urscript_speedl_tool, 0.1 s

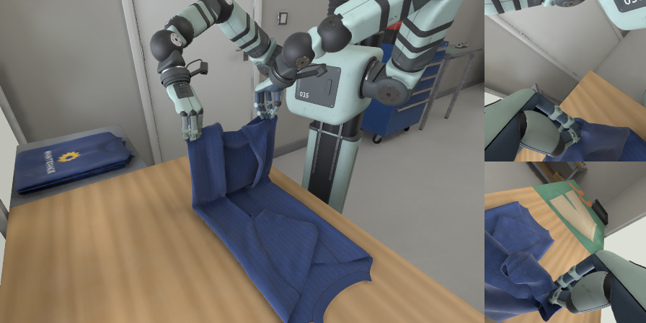R -108 268 555, 1 100 1, 48 0 -88, 1, tips 13 29 105, 18 43 106, 3 42 106, -11 38 102. L 75 268 682, 0 100 0, 57 0 -82, 0, tips 12 -29 104, 17 -37 104, 3 -36 104, -10 -39 103. Base. Camera 517, 0 52 85, 100 0 0

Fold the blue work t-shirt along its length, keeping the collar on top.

speedl(in_tool([0.004, -0.082, 0.004, 0.00, 0.00, 0.00]), a=5) # right
rq_move(255) # right
set_thumb([0.000, 0.000, 0.000]) # right
set_index([0.000, 0.000, 0.000]) # right
set_middle([0.000, 0.000, 0.000]) # right
set_ring([0.000, 0.000, 0.000]) # right
speedl(in_tool([0.015, -0.077, -0.001, 0.00, 0.00, 0.00]), a=5) # left
rq_move(255) # left
set_thumb([0.000, 0.000, 0.000]) # left
set_index([0.000, 0.000, 0.000]) # left
set_middle([0.000, 0.000, 0.000]) # left
set_ring([0.000, 0.000, 0.000]) # left
set_base([0.032, 0.068, 0.01])
